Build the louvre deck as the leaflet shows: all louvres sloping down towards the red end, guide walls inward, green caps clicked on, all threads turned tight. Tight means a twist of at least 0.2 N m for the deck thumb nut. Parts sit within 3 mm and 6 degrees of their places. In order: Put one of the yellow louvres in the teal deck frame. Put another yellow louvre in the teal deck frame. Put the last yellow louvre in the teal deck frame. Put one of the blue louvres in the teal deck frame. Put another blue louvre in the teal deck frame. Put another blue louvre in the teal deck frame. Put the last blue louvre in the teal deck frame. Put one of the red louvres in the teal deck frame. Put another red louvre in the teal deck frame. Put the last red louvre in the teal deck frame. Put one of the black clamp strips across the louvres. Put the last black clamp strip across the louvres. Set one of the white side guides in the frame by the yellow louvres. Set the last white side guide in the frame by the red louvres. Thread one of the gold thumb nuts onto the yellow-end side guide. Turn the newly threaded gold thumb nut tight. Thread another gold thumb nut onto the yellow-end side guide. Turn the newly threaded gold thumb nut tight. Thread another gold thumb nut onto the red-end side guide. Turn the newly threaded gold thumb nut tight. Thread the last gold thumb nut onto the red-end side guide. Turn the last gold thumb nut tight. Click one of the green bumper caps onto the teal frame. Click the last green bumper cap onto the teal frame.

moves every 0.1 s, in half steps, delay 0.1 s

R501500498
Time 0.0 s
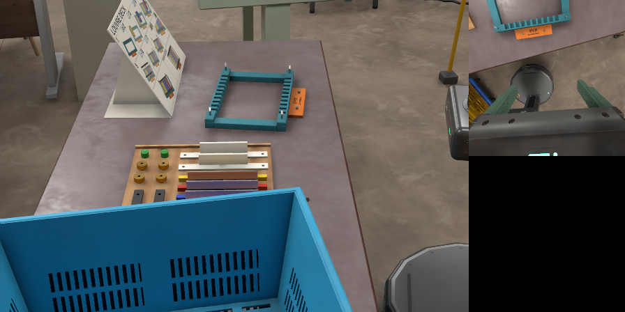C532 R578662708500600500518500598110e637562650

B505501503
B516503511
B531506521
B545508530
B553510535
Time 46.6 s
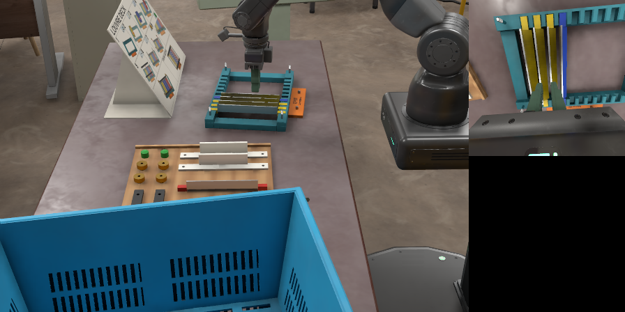C532 R514721684500600500512500599014e555586654

R486496393500498500500
R488498392500498500500
R489498390499496502500
R486498391499496502500
R486498391
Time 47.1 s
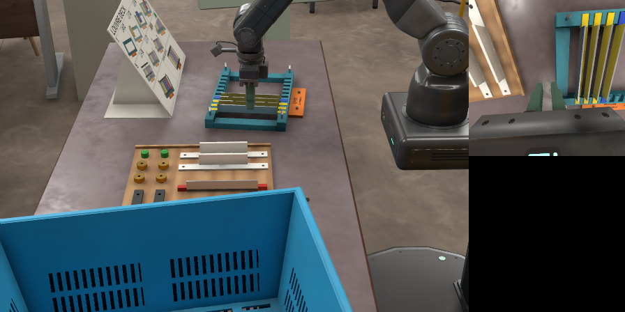C532 R510720655499600500509500600014e555583637

R486500391498496499500
R488500392
R488500392500496500500
R488498392
R485498392499496502500
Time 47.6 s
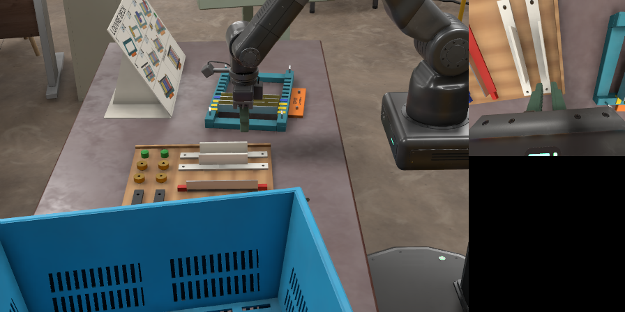C532 R506721626500600501506499600014e555583619

R485498392
R486498393497496500500
R486498393
R486500393498498499500
R488500395500498500500
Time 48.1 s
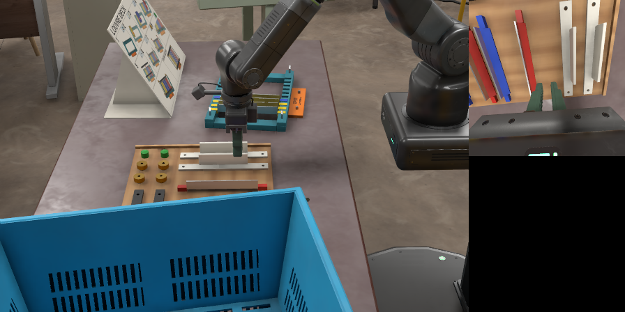C532 R502720600500600500503500600014e556586603

R487500399500496500500
R489504413
R492512427497498500500
R493520442
R495526456
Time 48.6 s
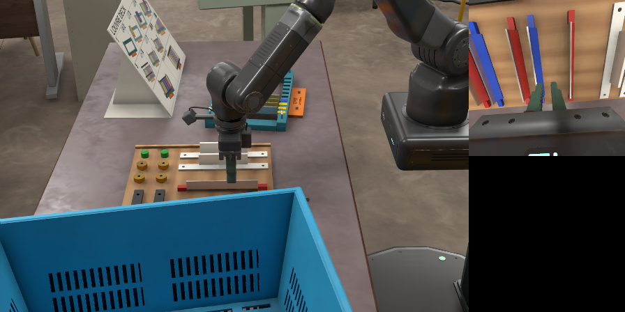C532 R498723574500600500501500600014e556592590

R497530473
R501530488
R501518498
R502506501
R502498501
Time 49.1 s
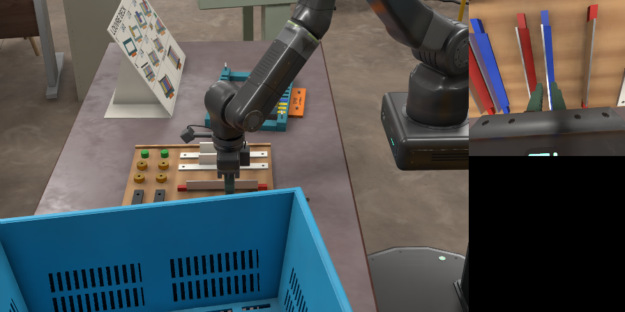C532 R498729568500600500501500600014e553597584

hold
hold
hold
R502498504
R501498506
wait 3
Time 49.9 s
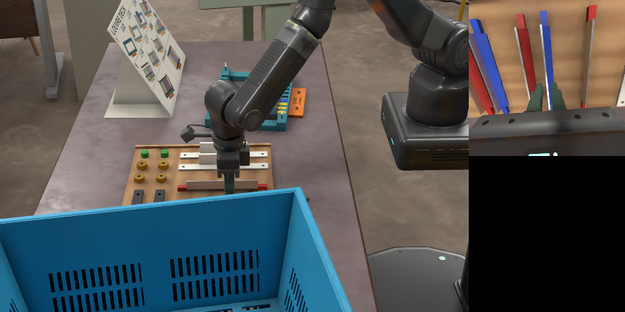C532 R498729569500600499501501600014e553597584

R503510502
R503522502
R502526501
R502520501
R502510501
R502502501
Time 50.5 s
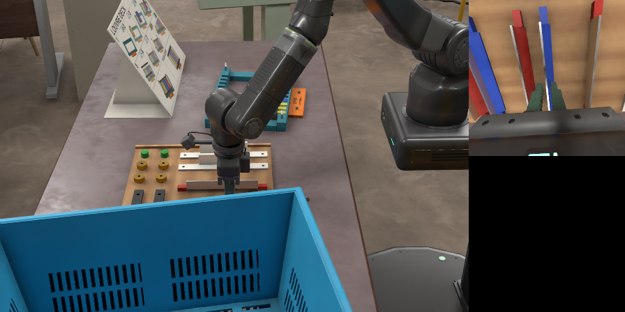C532 R498734569500600500501500600014e551600583

hold
R503498502500500500486
hold
R502498501
hold
hold
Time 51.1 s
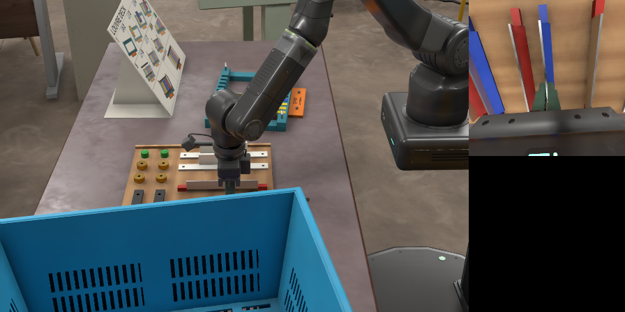C532 R498735569500600500501500600002e551601583

hold
R502472501
R502444504
R504424518
R506420536502502501500
R508434563
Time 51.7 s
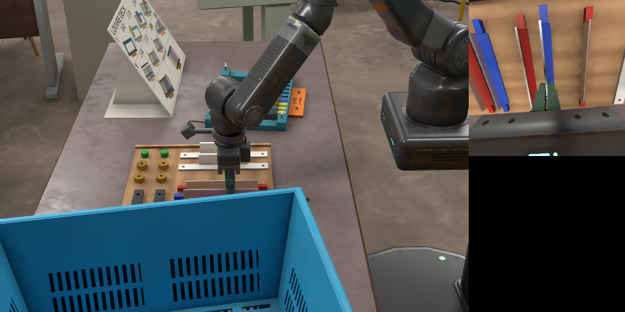C532 R498725570500600500501500600002e555594586

R513456587500502500500
R516478603499504502500
R517490612
R518496615502504501500
R516498613
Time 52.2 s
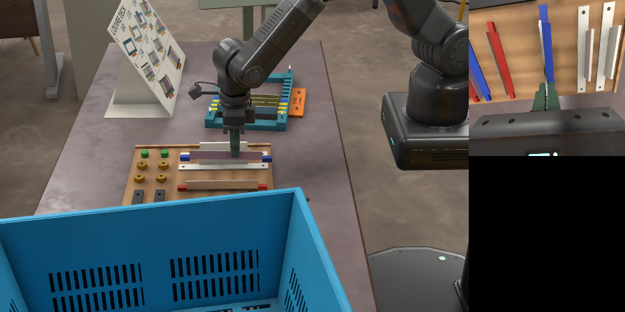C532 R501715593499600499504501600002e559584601

R517500612502502501500
R519500613502502501500
R519498613502504501500
R516498613
R516498613500504500500
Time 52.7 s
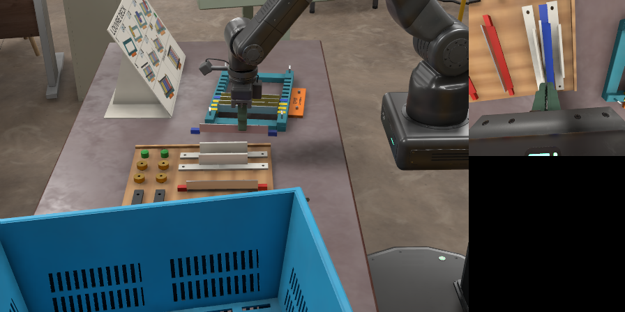C532 R506715623498600500506500600002e559580616

R517498612
R517498612502504501500
R517498612
R517498612502502501500
R517498612502504501500
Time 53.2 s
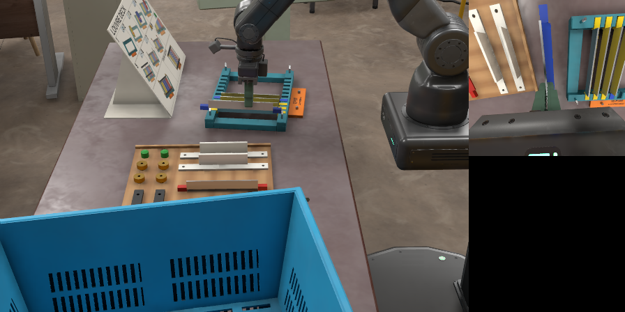C532 R510715653498600500509500600002e559579633

R517498612
R518500610502502501500
R516500606502502501500
R516502601502504501500
R512508588
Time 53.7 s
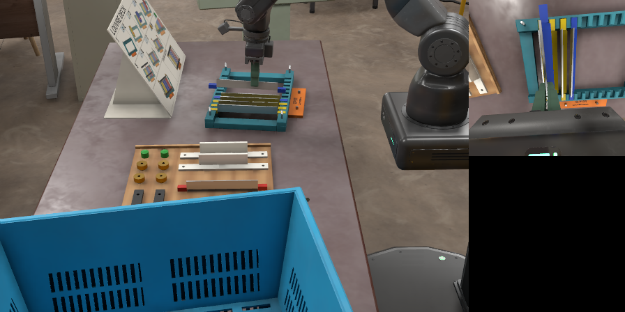C532 R514715682497600500512500599002e560581650

R511516573
R509526551
R506532536
R506538519
R504536508
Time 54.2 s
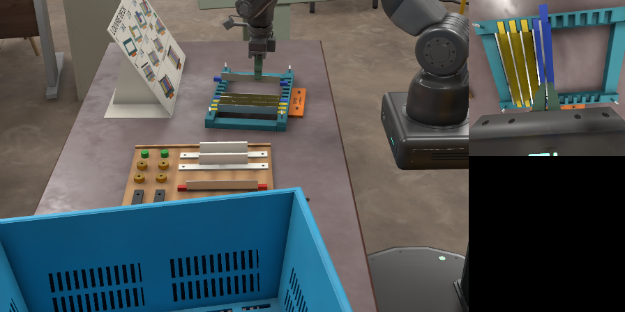C532 R516721700496600500513500599002e558587662

R503522500
R501506498
hold
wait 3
R501498496
hold
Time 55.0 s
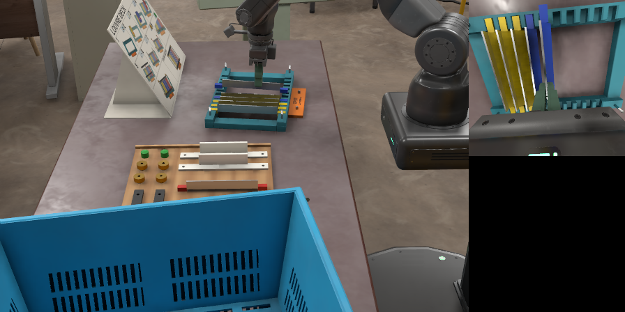C532 R517726701496600501513500599002e555590664

hold
R502496497
hold
hold
R501508498
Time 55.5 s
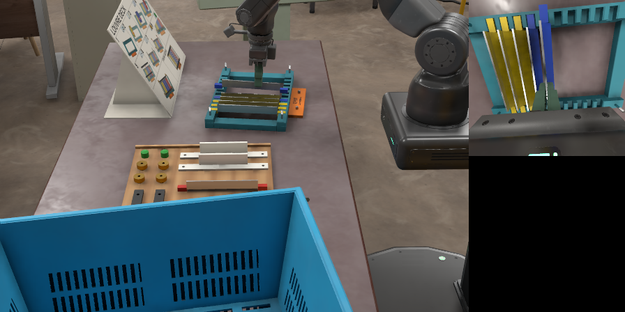C532 R517726701496600501513500599002e555590664

R501518498
R501518498
R504512498
R507508498
R506508499
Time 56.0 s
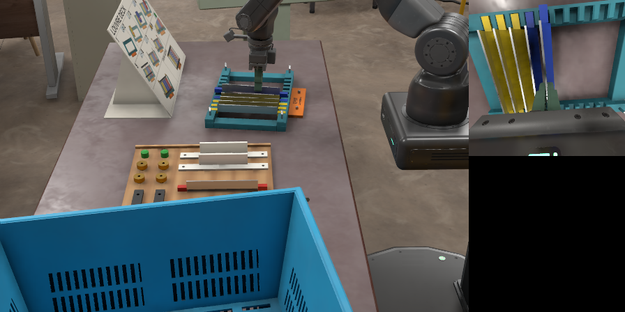C532 R517730701496600501513500599002e553592665

R501510498500502497500
R501512498498502493500
R501508498499500494500
hold
R501498498
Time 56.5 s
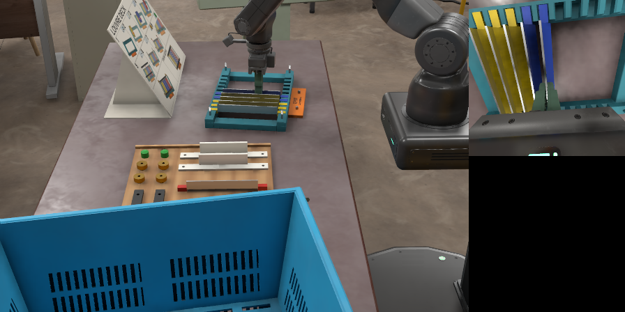C532 R517732701499600500514501599002e551595665

hold
R501498498500500500512
hold
hold
hold
R502494497
